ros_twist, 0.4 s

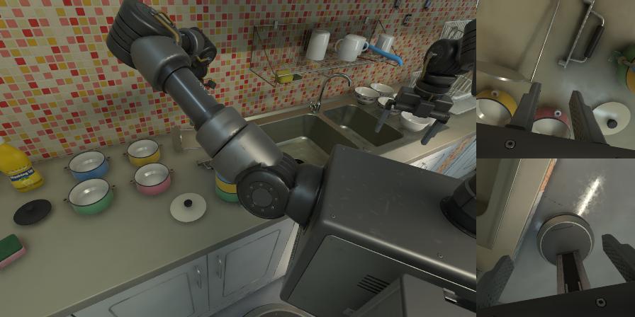R 457 -10 322, 0 0 -100, 0 -100 0, 110. L 387 623 184, 0 0 -100, -52 -86 0, 36. Base. Camera -232 215 678, 70 26 -66, 40 -91 7

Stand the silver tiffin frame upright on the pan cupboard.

right_twist: {linear: {x: 0.000, y: 0.001, z: 0.000}, angular: {x: 0.00, y: 0.00, z: 0.00}}
right_gripper: {position: 0.110}
left_twist: {linear: {x: -0.002, y: 0.003, z: 0.000}, angular: {x: 0.00, y: 0.00, z: 0.00}}
left_gripper: {position: 0.036}
cmd_vel: {linear: {x: 0.000, y: 0.000}, angular: {z: -0.281}}
